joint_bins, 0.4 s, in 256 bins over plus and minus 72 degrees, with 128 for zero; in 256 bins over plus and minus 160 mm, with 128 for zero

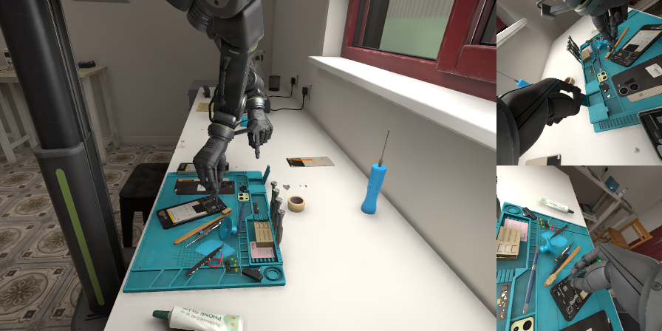R joints 63 37 -133 93 -107 67 34, 275 -287 827, 8 -2 -100, -78 -63 -5, 1, tips 11 32 104, 20 47 106, 5 44 104, -8 34 52, -18 34 47. L joints 58 -2 -120 53 113 -18 -44, 421 -119 842, -6 0 -100, -13 99 1, 0, tips 28 -65 79, 24 -89 104, 5 -33 54, -8 -32 49, -18 -31 46. Torso joints 924. Base. Camera 189 -866 1180, 25 86 -45, 96 -26 2

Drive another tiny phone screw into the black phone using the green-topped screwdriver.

128 128 128 128 128 128 128 0 128 128 128 128 128 128 128 128 128 128 128 128 128 128 128 128 128 128 128 128 128 128 0 128 128 128 128 128 128 128 128 128 128 128 128 128 128 128 128 128 128 128
